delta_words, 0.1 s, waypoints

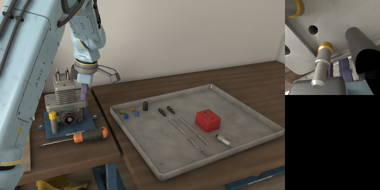R -172 403 725, -14 99 -2, -6 1 100, 9. Base. Camera 507, 1 48 88, 100 -3 0

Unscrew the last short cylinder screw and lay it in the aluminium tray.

R right 2 ccw 2 close 9 B500500499
